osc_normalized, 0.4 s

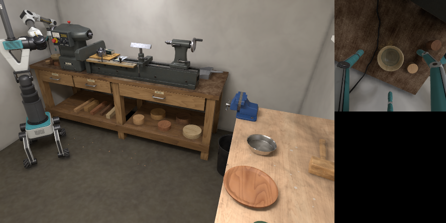R 705 -303 146, 0 0 -100, -65 76 0, 175, tips 0 -96 200, 83 48 200, -83 48 200. Base. Camera -2343 -327 903, 77 -38 -51, -44 -90 1

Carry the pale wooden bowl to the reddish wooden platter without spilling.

[0.001, -0.005, -0.001, -0.009, 0.002, 0.010, -1.00, 0.000, 0.000, 0.000, 0.000, 0.000, 0.000, 0.000, 0.000, 0.000, 0.000, 0.000, 0.000]
